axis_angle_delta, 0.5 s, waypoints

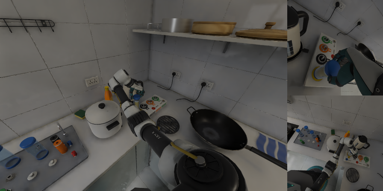R 550 -486 1005, 0 1 -100, -30 -95 -1, 50, tips 15 13 124, 24 78 125, 6 78 125, -10 43 56, -22 42 51. Base. Head -45 34. Camera 73 -67 1465, 56 -59 -58, -71 -71 3

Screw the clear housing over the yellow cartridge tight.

position: 0.1 0.1 0.0; rotation: 0.01 0.02 1.00 13.9; gripper: 5.7; thumb: 0.0 -0.4 0.0; index: 0.0 0.3 0.0; middle: 0.0 0.3 0.0; ring: 0.0 0.0 0.0; little: 0.1 -0.1 0.1
base: 0.0 0.0 0.0
head: 0.8 0.2
